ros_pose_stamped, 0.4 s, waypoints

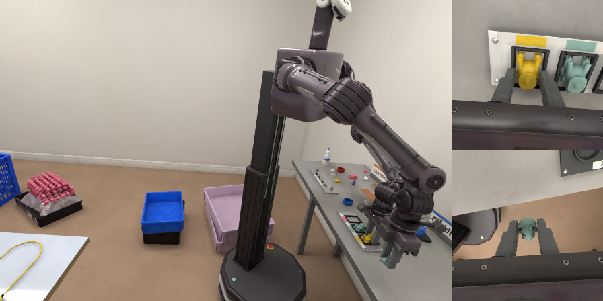R 530 -261 141, 0 0 -100, 61 -79 0, 26. L 452 -15 28, 2 2 -100, -70 72 0, 35. Base. Camera 526 -1031 690, -61 69 -38, 72 68 8
right_pose: {position: {x: 0.5296, y: -0.2607, z: 0.1414}, orientation: {x: -0.946, y: -0.323, z: -0.002, w: 0.001}}
right_gripper: {position: 0.0263}
left_pose: {position: {x: 0.4523, y: -0.0147, z: 0.0282}, orientation: {x: -0.375, y: 0.927, z: 0.004, w: 0.011}}
left_gripper: {position: 0.0349}
base: {forward: 0.0000, left: 0.0000, turn_left: 0.000}

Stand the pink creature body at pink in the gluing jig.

right_pose: {position: {x: 0.5296, y: -0.2606, z: 0.1414}, orientation: {x: -0.946, y: -0.323, z: -0.002, w: 0.001}}
right_gripper: {position: 0.0188}
left_pose: {position: {x: 0.4525, y: -0.0135, z: 0.0392}, orientation: {x: -0.375, y: 0.927, z: 0.004, w: 0.010}}
left_gripper: {position: 0.0434}
